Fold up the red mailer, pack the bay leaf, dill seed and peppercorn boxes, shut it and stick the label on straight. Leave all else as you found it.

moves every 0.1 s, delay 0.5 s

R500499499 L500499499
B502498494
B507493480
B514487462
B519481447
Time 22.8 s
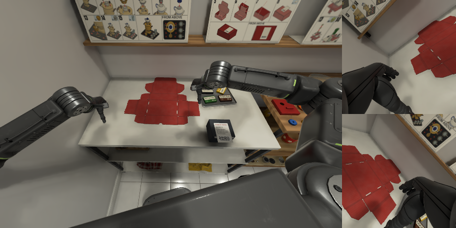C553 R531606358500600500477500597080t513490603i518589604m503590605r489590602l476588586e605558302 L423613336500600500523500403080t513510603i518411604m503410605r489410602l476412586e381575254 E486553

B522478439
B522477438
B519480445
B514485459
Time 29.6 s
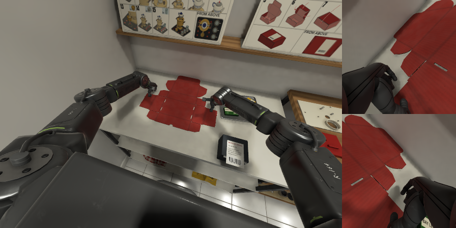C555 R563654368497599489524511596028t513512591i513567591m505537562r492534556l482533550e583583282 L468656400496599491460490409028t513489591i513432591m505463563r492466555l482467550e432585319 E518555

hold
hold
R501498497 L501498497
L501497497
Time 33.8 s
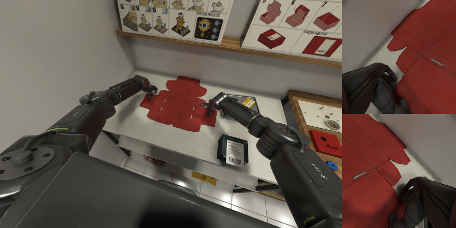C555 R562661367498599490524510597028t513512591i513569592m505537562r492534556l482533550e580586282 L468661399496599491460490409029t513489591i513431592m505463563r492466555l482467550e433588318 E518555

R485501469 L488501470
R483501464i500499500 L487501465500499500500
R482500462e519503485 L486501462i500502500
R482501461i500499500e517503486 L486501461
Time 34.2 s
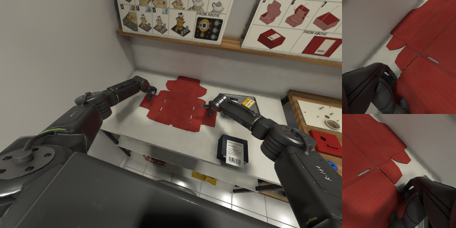C555 R561661364498600491524510597029t513512591i513569592m505537562r492534556l482533550e584587280 L467661396496599490460489409029t513489591i513431592m505463563r492466555l482467550e429588317 E518555

R482500461e515503487 L486501461
R482500461499499501500i500499500e513504487 L486500461
R482500461i500499500e512505487 L485500461
R482500462e510505488 L485500461
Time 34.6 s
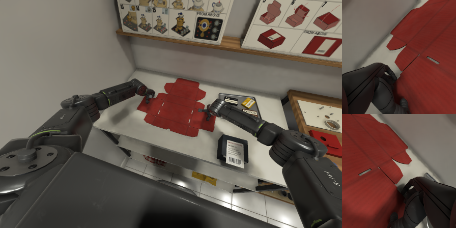C555 R556661355498600490523510597028t513511591i513568591m505537562r492534556l482533550e590588276 L464661388496600491460490409028t513489591i513432592m505463563r492466555l482467550e418587312 E518555

R482500461i500499500 L486500461
R482500462 L486500462499499500500
R482500462 L486500462
R482500462 L486500462
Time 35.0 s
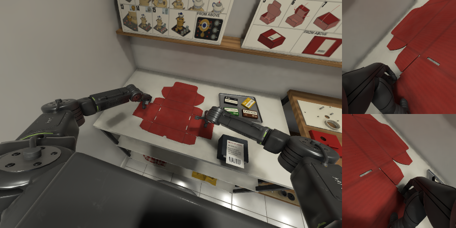C555 R551661343498599490523510597028t513511591i513568591m505537562r492534556l482533550e595589271 L459661377496600491461490409028t513489591i513433592m505463563r492466555l482467550e408586306 E518555

R482500462 L486500462
R482500463500499500500e502506492 L486500462i500499500
R479500465 L485500462
R475500470 L484500463
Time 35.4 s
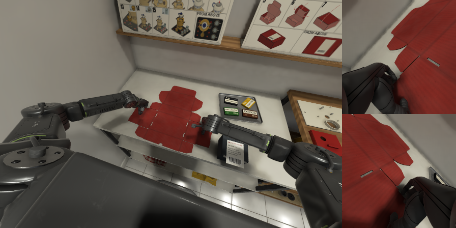C555 R545661332498599490522510597028t513511591i513567591m505537562r492534556l482533550e597591268 L455661366496599491461490408028t513489591i513433592m505463563r492466555l482467550e399583300 E518555

R473500475 L481500466
R475500481 L477500471i500501500
R481499488 L476499477
R489497495 L478499483
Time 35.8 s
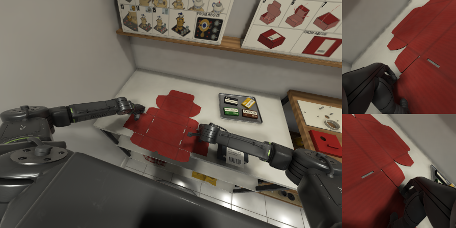C555 R540662321498599490522510597028t513511591i513567591m505537562r492534556l482533550e598594265 L450661355496599491461490408028t513489591i513432591m505463563r492466555l482467550e393579294 E518555

R496493500i500500501 L484498490
R500489502 L492496496
R501488502i500501500 L497493500
R501491501 L500489502
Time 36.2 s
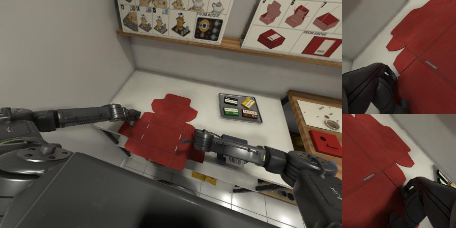C555 R532662315498599490522510597028t513511591i513567591m505537562r492534556l482533550e595597265 L444662346496599491461490408028t513489591i513432591m505463563r492466555l482467550e387574289 E518555

L501488502
R501497500 L501490501
hold
hold
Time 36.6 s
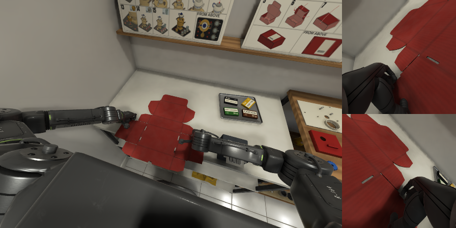C555 R531659315498599490522511597028t513512591i513567592m505537562r492534556l482533550e595596266 L440661344496599490461489408028t513489591i513433591m505463563r492466555l482467550e386571287 E518555

hold
hold
hold
hold
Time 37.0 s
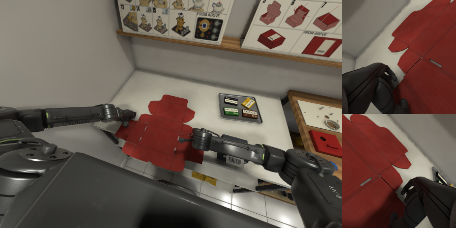C555 R531658316498599490522510597028t513512591i513568592m505537562r492534556l482533550e595596266 L440658344496599490461489408028t513489591i513433591m505463563r492466555l482467550e385570287 E518555

R501500499 L501500500
R501500500
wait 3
L500499499
B493500500
B478500501
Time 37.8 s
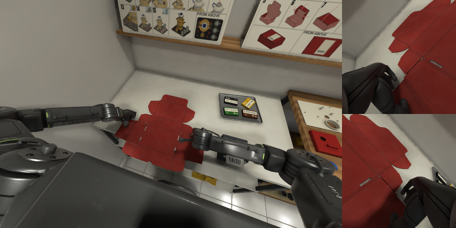C555 R531658316498599490522510597028t513512591i513568592m505537562r492534556l482533550e595596266 L440658345496599490461489408028t513489591i513433591m505463563r492466555l482467550e385570287 E518555

B462500501
B453499502
B452499502
R501500499 B460500502
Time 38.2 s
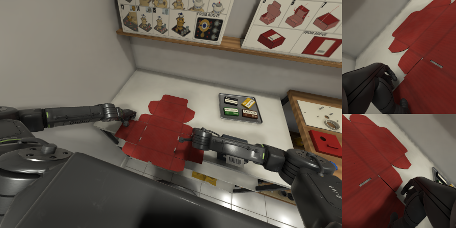C555 R531658315498599490522511597028t513512591i513568592m505537562r492534556l482533550e595596265 L440658344496599490461489408028t513489591i513433591m505463563r492466555l482467550e385570287 E518555

B476500501
hold
hold
hold
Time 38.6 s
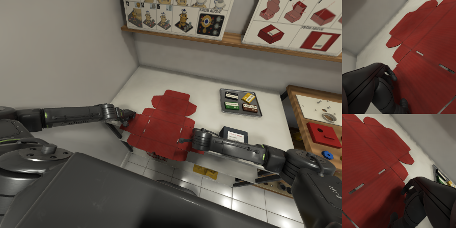C555 R531658316498600490522510597028t513512591i513568592m505537562r492534556l482533550e596596267 L440658345496599491461490408028t513489591i513433591m505463563r492466555l482467550e385569288 E518555

hold
hold
hold
hold
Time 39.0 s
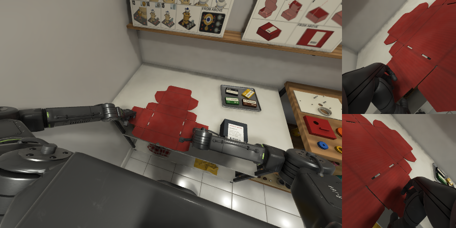C555 R531658316498599490522510597028t513512591i513568592m505537562r492534556l482533550e595596266 L440658345496599490461489408028t513489591i513433591m505463563r492466555l482467550e386570288 E518555

hold
hold
hold
hold
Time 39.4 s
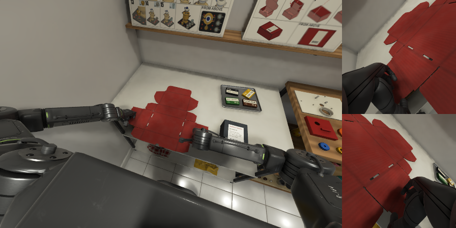C555 R531658316498599490522510597028t513512591i513568592m505537562r492534556l482533550e595596266 L440658345496599490461489408028t513489591i513433591m505463563r492466555l482467550e385570288 E518555

R498497505501497500500t500495503i500505504 L503498503500503500500
R496495512502493500500t500490508i500510510 L507498510501506499500
R491491524503486500500t500487512i500515513 L513496520502512499500
R487487533504481500500t500483509i500513508 L518496528502518498500
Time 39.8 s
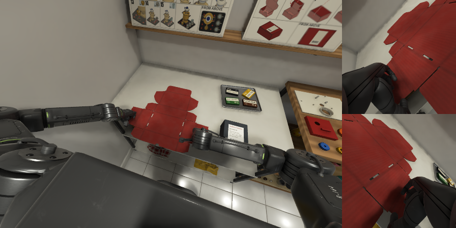C555 R531658316498599490522511597028t513512591i513568592m505537562r492534556l482533550e595596266 L440658345496599490461489408028t513489591i513433591m505463563r492466555l482467550e385570287 E518555

R484484540505477500500t502487505i500508503 L522494535503522498500
R483483544506475501500t500493501i500505499 L524494539503524497500
R482483545506473501500t499497500e490478523 L526492541504525497500
R482484543506473501500 L526492542504526497500
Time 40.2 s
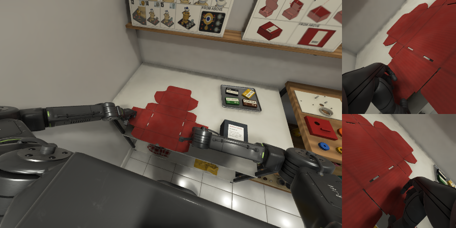C555 R530657319498600491516509598043t513503599i513579602m505537562r492534556l482533550e595595267 L442658348496599491457490410028t513489591i513433591m505463563r492466555l482467550e386571289 E518555

R481488536505473501500 L526492542504526497500
R480494527504473501500 L526492542504526497500
R478501518503473501500 L525493538504526497500
R477505511502473501500 L523494533504526496500
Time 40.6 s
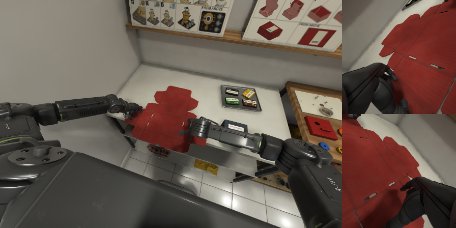C555 R525653332500600495491505599060t514490604i513589604m505537562r492534556l482533550e592590273 L448657359496600494437493423028t513489591i513433591m505463563r492466555l482467550e392575295 E518555

R476508507501473501500 L518497522503526496500
R476510505501473500500 L513500513502526495500
R476510504500473500500 L509503504502526495500
R477510504501474500500e473489517 L507504499502526495500
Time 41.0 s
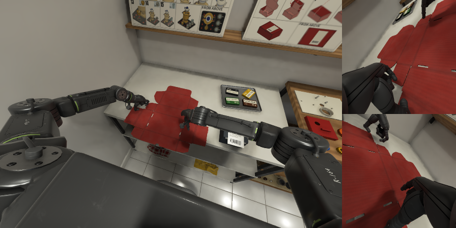C555 R519650342500600499463501593061t513489603i513589604m505537562r492534556l482533550e588584279 L456655372498600498418497443028t513489591i513433591m505463563r492466555l482467550e401580303 E518555

R480511503500477501500 L506505497502526495500
R485511503501482501500 L505505496502526496500
R490512502 L505505497501525496500
R495513500 L505505496501524496500
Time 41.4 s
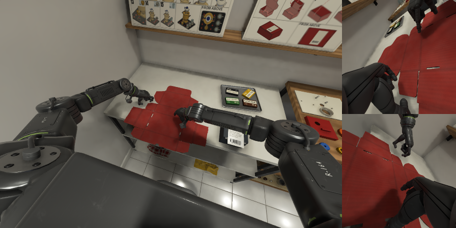C555 R511654344501600500438501578061t513489603i513589604m505537562r492534556l482533550e581582284 L460655378502600500406502467028t513489591i513433591m505463563r492466555l482467550e411585308 E518555

R499512499 L504504497501520497500
R500509499 L503502496501515498500
R501507498 L502501497500510499500
Rt500502501 L502500498
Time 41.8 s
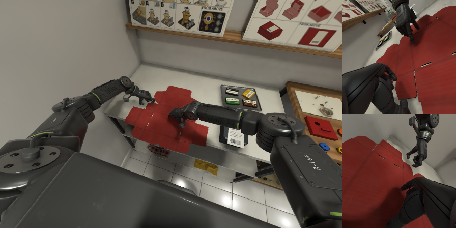C555 R506657345500600500423500563061t513489603i513589604m505537562r492534556l482533550e575580287 L462657377507600500400507494028t513489591i513433591m505463563r492466555l482467550e419588312 E518555

Ri501499500
Rt500503501
hold
Rt500504502
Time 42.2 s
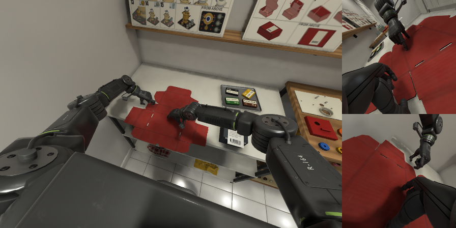C555 R505659346500600501422499562063t513488602i512589603m505537562r492534556l482533550e573582288 L463658377510599499401510512028t513489591i513433591m505463563r492466555l482467550e427589316 E518555

hold
Rt501506502
Ri502498501
Rt501506502i502497501
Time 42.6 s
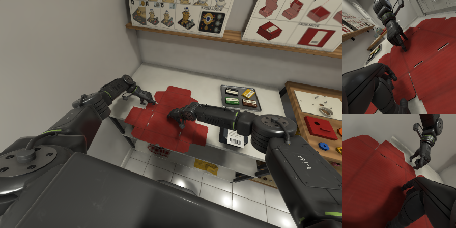C555 R505659346499600501422499562063t512487602i512589603m505537562r492534556l482533550e573582288 L463658377510599498402510515028t513489591i513433591m505463563r492466555l482467550e429589317 E518555

Ri502495502
Rt500507502i501493502
Ri501491503
Rt500508502i501490503
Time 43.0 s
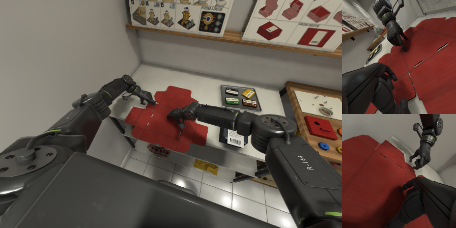C555 R505659346499600501422499562063t513488602i512589603m505537562r492534556l482533550e573582288 L463658377510599498402510514028t513489591i513433591m505463563r492466555l482467550e429589317 E518555

Ri501489503
Rt500509503i501488503
Ri501487503
Rt500510503
hold
Rt500511503
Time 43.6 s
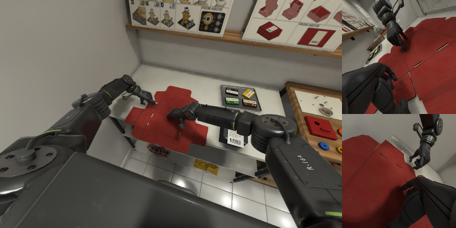C555 R505659346499600501422499562063t513487602i513589604m505537562r492534556l482533550e573582288 L463658377510599498402510514028t513489591i513433591m505463563r492466555l482467550e429589317 E518555

hold
hold
Rt501512503i502487503
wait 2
Rt500513503
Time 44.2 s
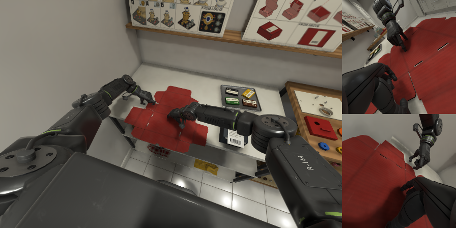C555 R505659346499600501422499562062t513488603i513588604m505537562r492534556l482533550e573582288 L463658377510599498402510514028t513489591i513433591m505463563r492466555l482467550e429589317 E518555

Rt500513504
hold
hold
Rt500514504
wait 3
Rt500514504
hold
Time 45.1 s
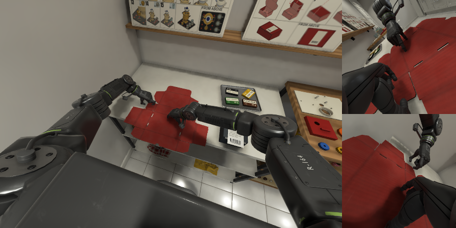C555 R505659346499600501422499562061t513488603i513588604m505537562r492534556l482533550e573582288 L463658377510599498402510514028t513489591i513433591m505463563r492466555l482467550e429589317 E518555

hold
Ri501488503
hold
Rt500515503
hold
L500500499
L501505500
L501510500
L502511499
Rt500515504 L504509499
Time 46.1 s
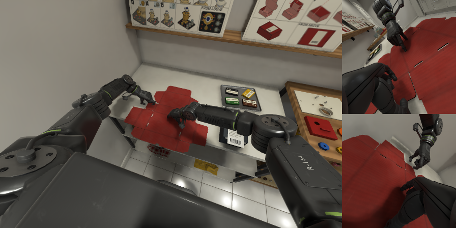C555 R505659346499600501422499562061t513489603i513588604m505537562r492534556l482533550e573582288 L463658377510599498402510514028t513489591i513433591m505463563r492466555l482467550e429589317 E518555

L505506498
L506503497
Rt500515504 L507501497
L507500497
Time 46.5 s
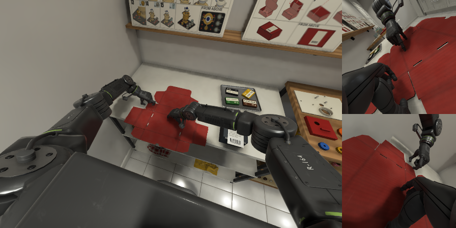C555 R505659346500600501422499562061t513489603i513588604m505537562r492534556l482533550e573582288 L463660377510599498402510514028t513489591i513433591m505463563r492466555l482467550e432589318 E518555

Ri501488503
hold
L505499498
Rt500515503 L504496498t501497499
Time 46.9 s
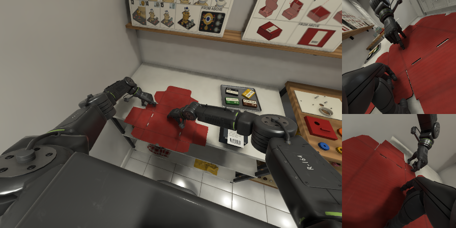C555 R505659346499600501422499562060t513489603i513588604m505537562r492534556l482533550e573582288 L464662377510599498402510514029t513489591i513433591m505463563r492466555l482467550e433590317 E518555

L505492498
L505487498t501496498
L508481497t501495498
L511477496e480491497
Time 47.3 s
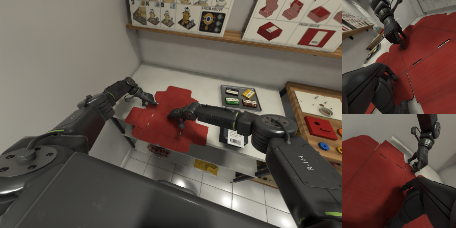C555 R505659347499600501422499562060t513489603i513587604m505537562r492534556l482533550e573582288 L465661377510600499402510514030t512491591i513433591m505463563r492466555l482467550e433590317 E518555

L514476494t502495497
L516478493t502494497
L516483494
L513489495
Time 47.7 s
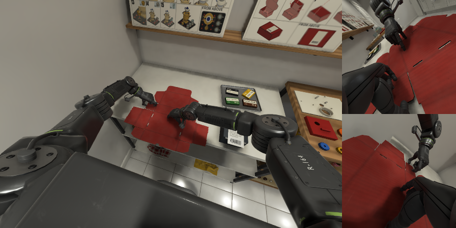C555 R505659346499600501422499562060t512489603i513587604m505537562r492534556l482533550e574582288 L466659377510600499402510515031t512491592i513433591m505463563r492466555l482467550e429589316 E518555

L505493497
L496496500
L487507504
Rt501515504 L480518506t501501500
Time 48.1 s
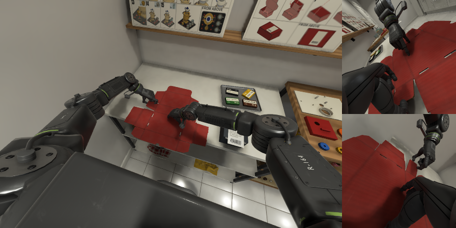C555 R506659347499600501422499562060t512489603i513587604m505537562r492534556l482533550e574582288 L469652376509600499401509514028t512489590i513433591m505463563r492466555l482467550e423586316 E518555

L482530506t500504501
L488535503t499504501
L501529499t499503501
L511516495
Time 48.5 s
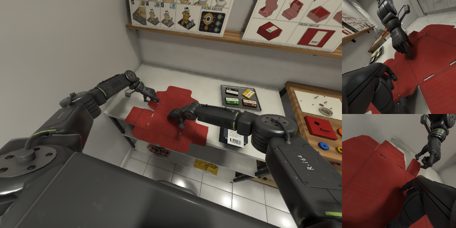C555 R505659346499600501422499562059t513490603i513587604m505537562r492534556l482533550e573582288 L469649375510600499402510515024t514485589i513433591m505463563r492466555l482467550e422586316 E518555

Rt500513503 L516499494
L516485494
L519480496500498497500
L524481497500496494500
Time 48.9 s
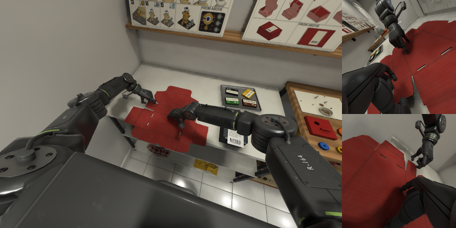C555 R505659346500600501422499562059t513490604i513587604m505537562r492534556l482533550e573582288 L464658377511599498402511514027t514488590i513433591m505463563r492466555l482467550e430589317 E518555

L530482497499493492500e490499496
Rt501513503 L533482496499490491500
L535485494499488490500
Rt501512503 L536490493500487489500
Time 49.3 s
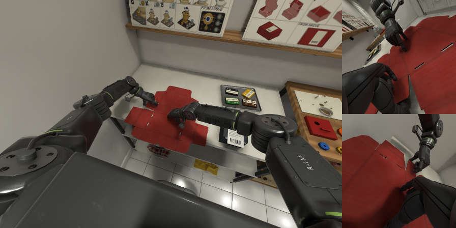C555 R505659346500600501422499562059t513490603i513587604m505537562r492534556l482533550e573582288 L468658376510599498402510514028t513489590i513433591m505463563r492466555l482467550e427589316 E518555

L535498494500487490500
L532506495500487491500
L527512497500487493500
L522516498501487495500
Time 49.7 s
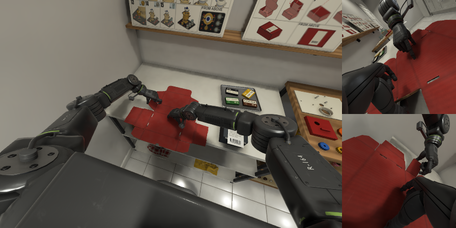C555 R505659346499600501422499562059t513490603i513587604m505537562r492534556l482533550e573582288 L477652375518598499402518507028t513489591i513433591m505463563r492466555l482467550e423589314 E518555

L516517498501488497500t499500500
Rt501512503 L511515498501490498500
L507510499
L504506499
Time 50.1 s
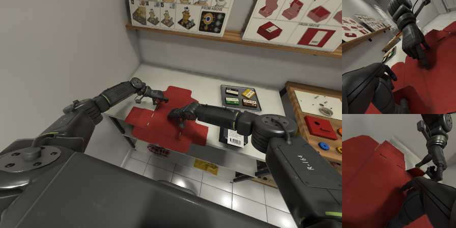C555 R505659347499600501422499562059t513490603i513587604m505537562r492534556l482533550e573582288 L488652374527596502404527494028t513489591i513433591m505463563r492466555l482467550e422593311 E518555

Rt501511502
Lt501500500
hold
Rt501511503
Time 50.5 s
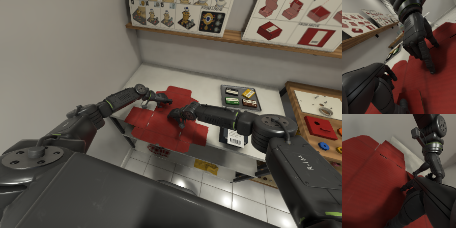C555 R505659347499600501422499562059t513490603i513587604m505537562r492534556l482533550e573582288 L492656373530595506407531482028t512489591i513433591m505463563r492466555l482467550e423596309 E518555

hold
hold
hold
Ri502489502
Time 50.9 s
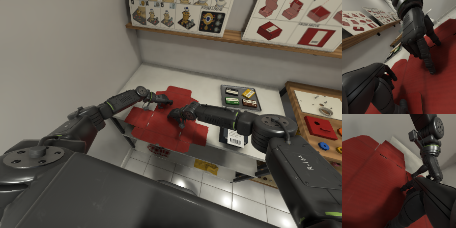C555 R505659347499600501422499562060t513489603i513587604m505537562r492534556l482533550e573582288 L493657373530595507407531481028t512489591i513433591m505463563r492466555l482467550e423597309 E518555

L500500500
L500501500
hold
hold
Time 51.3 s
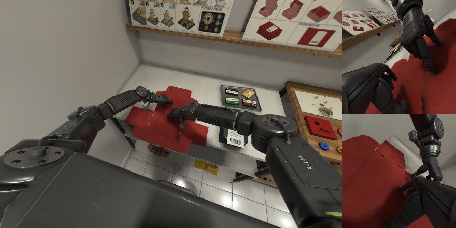C555 R505659347499600501422499562059t513490603i513587604m505537562r492534556l482533550e573582288 L493657373530595507407531481028t513489591i513433591m505463563r492466555l482467550e423597309 E518555

hold
hold
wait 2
L501498500
L501491500
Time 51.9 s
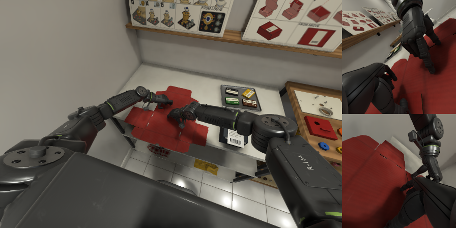C555 R505659347499600501422499562059t513490603i513587604m505537562r492534556l482533550e573582288 L493658373530595507407531481028t513489591i513433591m505463563r492466555l482467550e423597309 E518555

L500481500
L498465499500499500500e481481504
L495453497499498501500
L485451491499494502500
L472457485498490503500
L457469477498484505500
Ri501489503 L447481470497479505500
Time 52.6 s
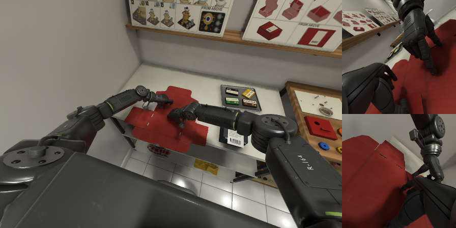C555 R505659347499600501422499562059t513489603i513587604m505537562r492534556l482533550e573582288 L493655373530595507407531481028t513489591i513433591m505463563r492466555l482467550e421595309 E518555

L445491463498476504500
Rt500511502 L450498457499476502500
L463503454501479499500
L478507452502482496500
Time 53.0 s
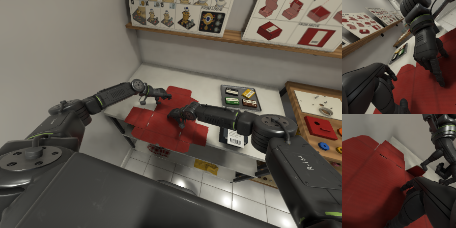C555 R505659347499600501422499562059t513490603i513587604m505537562r492534556l482533550e573582288 L488641371527596508408529474028t513489591i513433591m505463563r492466555l482467550e407585307 E518555

L489508452503485494500
Rt501510502 L496509452504487493500
L498509454505488493500
L497510455506488493500
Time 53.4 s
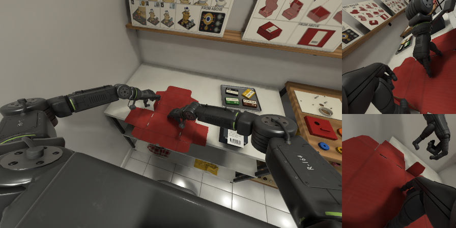C555 R505659347499600501422499562059t512489603i513586605m505537562r492534556l482533550e573582288 L471638361520597513416524452028t513489591i513433591m505463563r492466555l482467550e391573296 E518555

L497512454506487493500
Rt501509502 L497519448507485492500e501551415
L498526445508485492500
L501536447508487493500
